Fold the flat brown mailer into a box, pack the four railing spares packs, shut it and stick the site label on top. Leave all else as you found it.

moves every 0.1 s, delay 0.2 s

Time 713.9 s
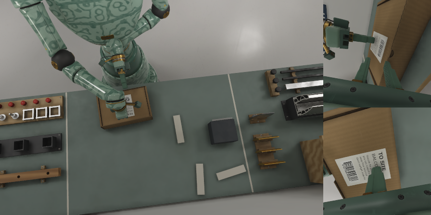C576 R452770313500600500521500402000e393720357 L457765343520534408493594533032e506739439

R498511506 L542490518499500499509
R500511501 L542490518e541480517
R500508501 L542490518499500500510e541476515
L542490518e539473515
R499505502 L538491516e534472513
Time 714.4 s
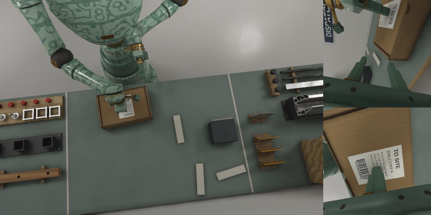C576 R451773319500600500521500402000e391723360 L480760354519534408493594533060e529728449

R498498506 L523494509
R497491512 L508498503
R495490519
R494496523
R496505517
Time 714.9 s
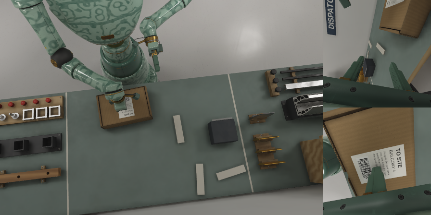C576 R450771323500600500521500402000e389725363 L494757359519534408493594533060e539720453

R499510507
R500510501
R500508500
R500506501
hold
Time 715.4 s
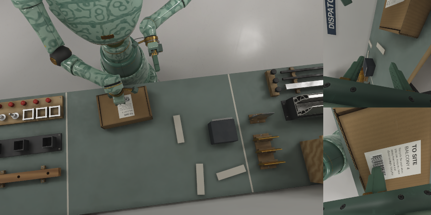C576 R449773328500600500521500402000e388727365 L493757359519534408493594533060e538720453

L500500499
hold
hold
R495487501
R489470501501500500514
R475471499500500500500
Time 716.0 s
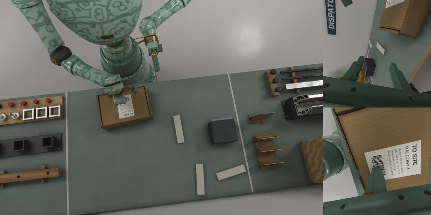C576 R448773329500600500521500402000e387728365 L493757359519534408493594533060e538720453

R460482499500500500525e463500492
R454489498500500500500e446492481
R452491497500500500512e441484479
R453491499e447486488
R454491500501500501512e455490499
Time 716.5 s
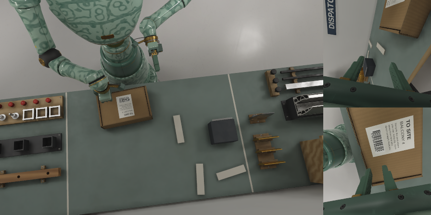C576 R430762328500600499521499402036e366725360 L493757359519534408493594533060e538720453

R453491499e458491504
R452491498500500500511e458490508
R452491498e459490511
R457492499e465489511
R474495500e479492506
